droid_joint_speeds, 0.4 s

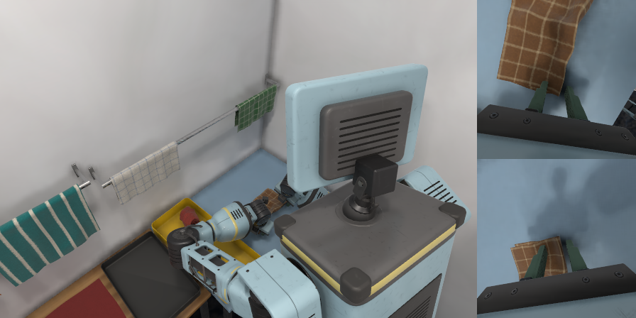R joints 38 9 -29 103 0 -107 -77, 474 -183 19, 25 -20 -95, -95 -25 -20, 37. L joints 86 21 -100 105 53 -67 28, 407 5 16, 17 -20 -96, -89 -45 -7, 33. Torso joints 464. Base. Camera -122 456 1099, 60 -39 -70, -52 -85 2

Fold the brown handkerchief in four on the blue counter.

[-0.02, 0.01, 0.00, 0.02, 0.00, 0.00, 0.00, 0.74, 0.00, 0.01, 0.01, -0.02, 0.03, 0.01, -0.04, 0.76, 0.000, 0.000, 0.000, 0.000]
